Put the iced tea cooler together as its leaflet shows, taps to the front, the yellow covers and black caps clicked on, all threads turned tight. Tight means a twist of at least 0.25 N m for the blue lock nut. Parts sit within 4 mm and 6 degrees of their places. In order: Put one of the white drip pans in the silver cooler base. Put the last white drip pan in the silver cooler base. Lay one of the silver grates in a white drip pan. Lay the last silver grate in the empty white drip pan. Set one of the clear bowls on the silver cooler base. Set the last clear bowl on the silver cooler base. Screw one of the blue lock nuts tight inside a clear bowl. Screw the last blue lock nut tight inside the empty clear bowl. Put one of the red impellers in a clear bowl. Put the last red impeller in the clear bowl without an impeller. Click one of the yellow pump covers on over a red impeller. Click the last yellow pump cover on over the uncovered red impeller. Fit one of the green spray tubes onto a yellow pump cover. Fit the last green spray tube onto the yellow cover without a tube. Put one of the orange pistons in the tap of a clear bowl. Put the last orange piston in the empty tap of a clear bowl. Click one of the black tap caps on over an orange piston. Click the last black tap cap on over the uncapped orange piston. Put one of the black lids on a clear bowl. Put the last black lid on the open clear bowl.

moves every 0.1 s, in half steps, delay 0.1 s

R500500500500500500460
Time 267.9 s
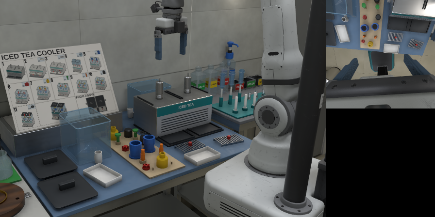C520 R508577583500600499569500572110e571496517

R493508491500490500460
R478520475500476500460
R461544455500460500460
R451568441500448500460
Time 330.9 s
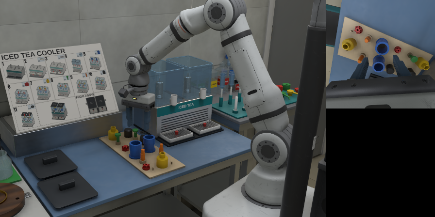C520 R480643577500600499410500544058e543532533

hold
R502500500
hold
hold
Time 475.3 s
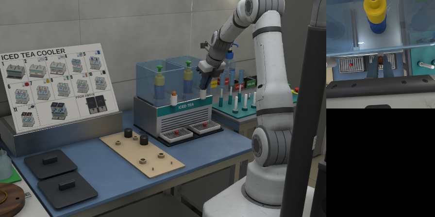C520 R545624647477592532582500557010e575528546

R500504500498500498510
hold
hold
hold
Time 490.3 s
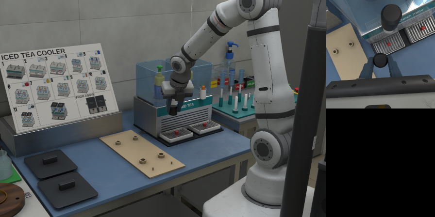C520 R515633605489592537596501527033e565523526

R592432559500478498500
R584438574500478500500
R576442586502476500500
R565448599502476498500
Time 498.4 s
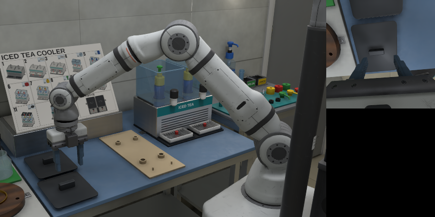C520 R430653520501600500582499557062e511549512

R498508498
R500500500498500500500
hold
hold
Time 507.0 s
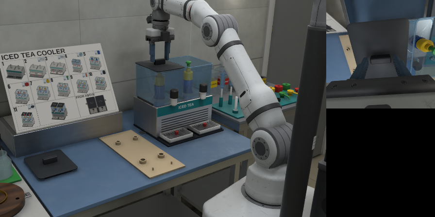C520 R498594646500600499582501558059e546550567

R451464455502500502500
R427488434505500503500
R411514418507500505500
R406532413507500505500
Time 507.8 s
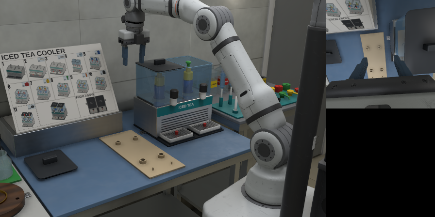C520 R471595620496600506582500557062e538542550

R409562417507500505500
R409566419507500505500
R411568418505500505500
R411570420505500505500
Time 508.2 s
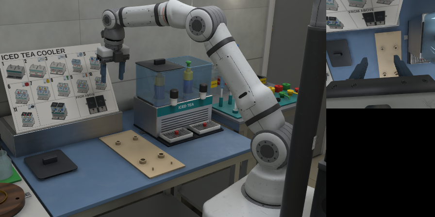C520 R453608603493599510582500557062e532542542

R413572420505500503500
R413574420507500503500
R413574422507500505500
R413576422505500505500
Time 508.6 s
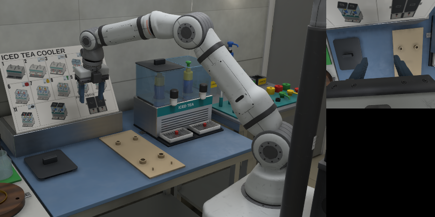C520 R435622587491599514582500557062e522546536

R416578424505500505500
R416582426505500505500
R421584429505500505500
R425584432505500503500
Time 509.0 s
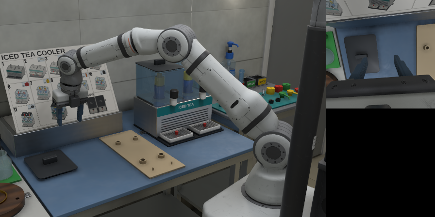C520 R418638572488598518582500557062e510555531

R441576446505500503500
R460564462
R481540481
R493516493
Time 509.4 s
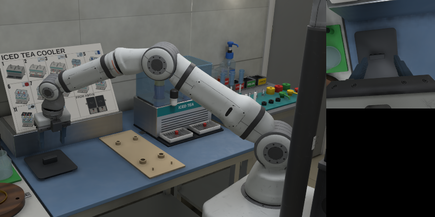C520 R406654561486597521583500556062e500567526

R498500500
hold
hold
R498518500
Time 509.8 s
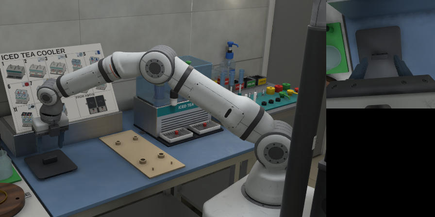C520 R405656560486597521583500556062e499568526

R494534501500498500500
R494546501
R498542500
R502534500
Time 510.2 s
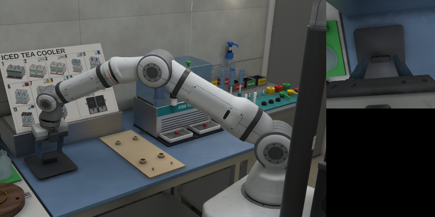C520 R404663560486597521582500557062e497571526

R500528500
R500516500
hold
hold
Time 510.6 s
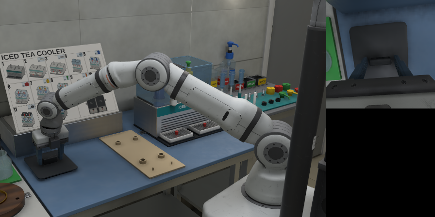C520 R404668560486597521582500557062e496574527

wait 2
R500500500500500500460
R500500500500500500460
R500500500500500500460
hold
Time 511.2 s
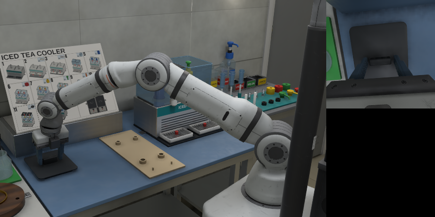C520 R404668560486597521582500557057e496574527

R500498500500500502460
R500498500500500502490
R500498500500500500490
R500500500500500500490
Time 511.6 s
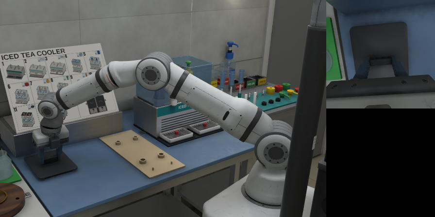C520 R404667560485597521582500557049e496573527

hold
hold
R500500500500500500500
hold
hold
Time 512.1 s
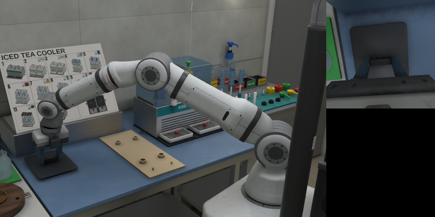C520 R404667560486597521582500557049e496574527

R500478500
R500452500
R502414500
R502390500
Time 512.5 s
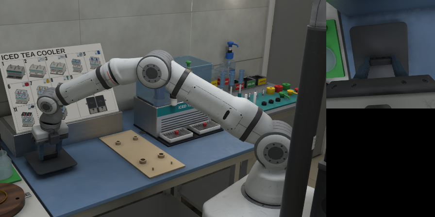C520 R404662560485597521582500557049e497572526

R502374502
R509374505
R527384520
R546394540
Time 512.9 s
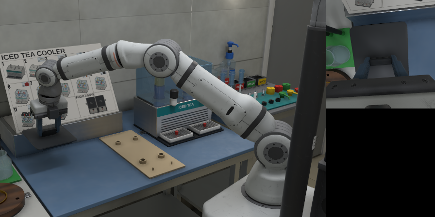C520 R405638561485597521582500557049e502563525

R567406557
R579414565
R588424572
R590428575
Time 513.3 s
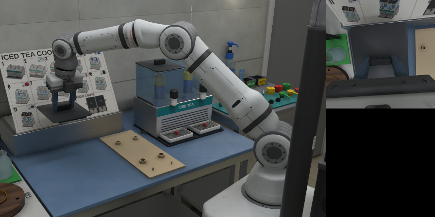C520 R419619572485597521582501557049e513551528

R592434577
R593436579
R595440581
R595444581
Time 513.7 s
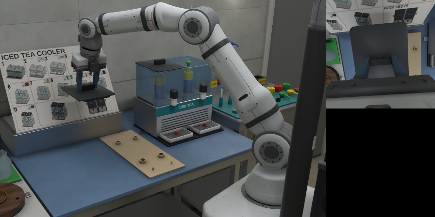C520 R437606588485597520582501558049e527541532

R597446580
R597448580
R597452582
R597454582
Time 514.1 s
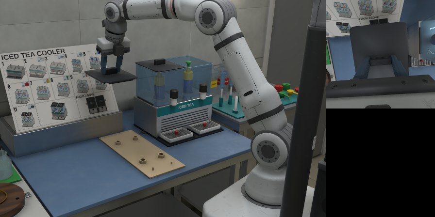C520 R456596604485597520582501558049e539535536

R600454584
R602456584
R600460584
R600462584
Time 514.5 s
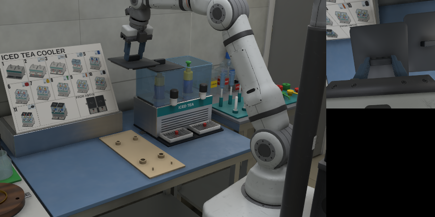C520 R476587621485597520582501558049e548532540

R600466584
R602468586
R602472586
R604476587
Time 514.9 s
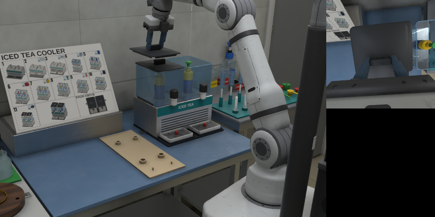C520 R496581638484597520582501558049e554533547

R602484588
R602490588502502498500
R600502584
R593514579
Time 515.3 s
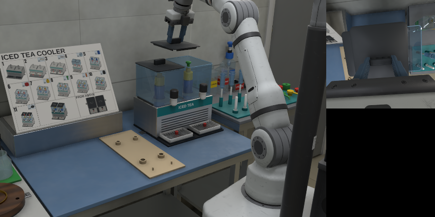C520 R516578656485597520582501557049e559538558

R574536562
R549552541
R523562519
R507560507
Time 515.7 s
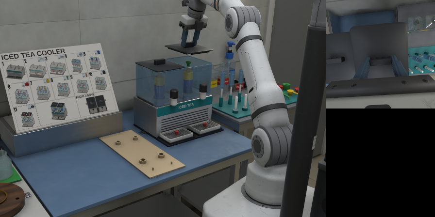C520 R529586668485597521582500557049e564543567

R502538500
R500514498
hold
hold
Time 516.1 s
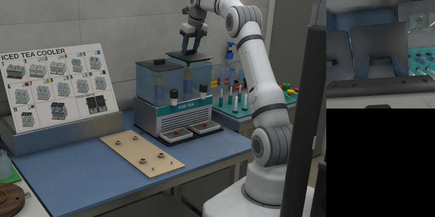C520 R530592668485597521582500557049e565543566

hold
R500510500500498500500
R500522500500496502500
R502526500
R502518500
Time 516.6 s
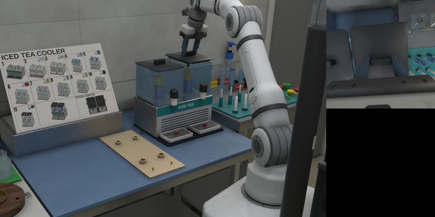C520 R530595668485597521582500558049e565543566

R500512500
R500510500
hold
R500502498
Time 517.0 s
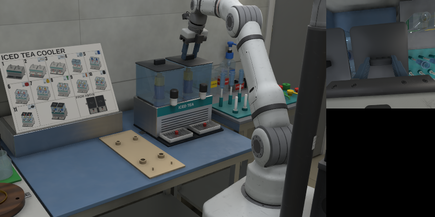C520 R530598668484597521581501558049e565542566

hold
hold
R500502500500500500510
hold
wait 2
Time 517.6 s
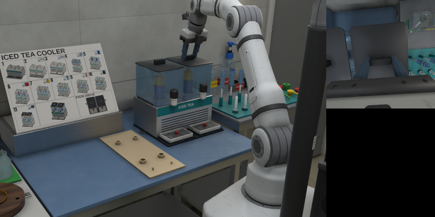C520 R530598668485597520581501558053e565542566

hold
hold
R500486500
R500464500
R505446495
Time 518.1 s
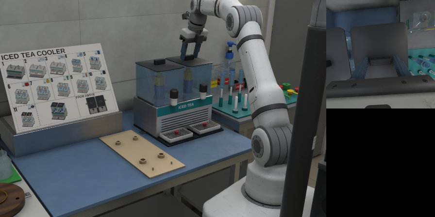C520 R530597668484597520581501558059e565542566

R510440486497500496500
R525438466491500493500
R540438441484500488500
R555444421480500487500
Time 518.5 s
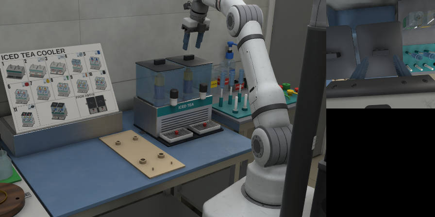C520 R533585664487598517581500558059e565542565

R559452410478500485500
R557468419480500485500
R545486435482500487500
R528500457489500492500
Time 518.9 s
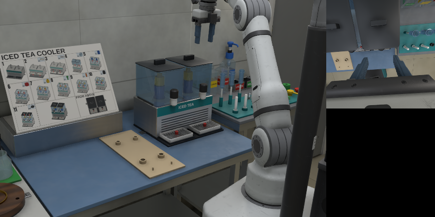C520 R544577647497600504581500558059e569536558

R513502480493500495500
hold
hold
R500502502
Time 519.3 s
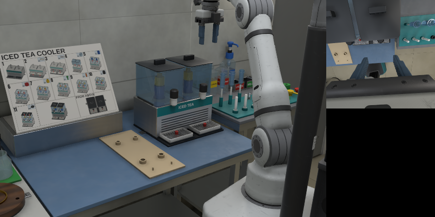C520 R547577644500600499581500558059e570534555

hold
hold
hold
hold
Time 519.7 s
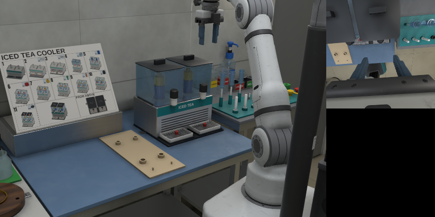C520 R547577644500600499581500558059e570534555

hold
hold
hold
hold
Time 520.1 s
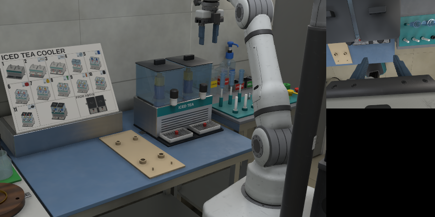C520 R547577644500600499581500558059e570534555

done
